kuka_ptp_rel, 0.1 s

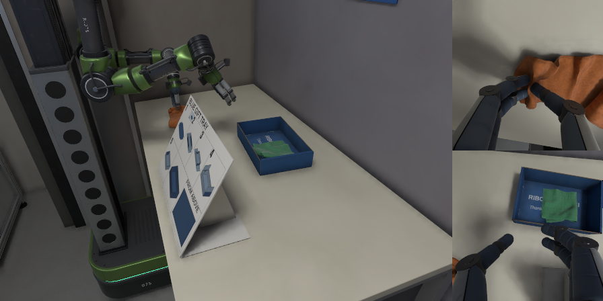R joints 15 -12 123 44 -99 66, 462 -224 202, 50 0 -87, 16 -98 9, 42, tips 0 -30 145, 12 29 147, -12 29 146. L joints -4 -22 108 34 -85 92, 317 159 39, 0 11 -99, 1 -99 -11, 0, tips 0 12 145, 12 -5 147, -12 -5 147. Torso joints 747. Base. Camera 156 -1223 625, 24 81 -53, 95 -30 -4

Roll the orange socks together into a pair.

R: GRIP(42.9)
L: PTP_REL {A1 -2.19, A2 0.13, A3 0.90, A4 -1.57, A5 -0.24, A6 2.18}
L: GRIP(0.0)
